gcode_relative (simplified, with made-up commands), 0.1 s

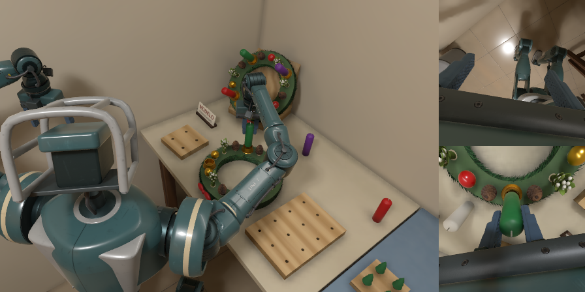R 578 -290 935, -1 0 -100, -18 98 0, 29. L 302 286 1084, 0 0 -100, 0 -100 0, 110. Base. Camera -351 -334 1716, 72 12 -68, 19 -98 2

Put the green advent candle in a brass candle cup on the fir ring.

T1 G91 G1 X1.4 Y-0.1 Z-1.9 A0.0 B0.0 C0.0 S26.4
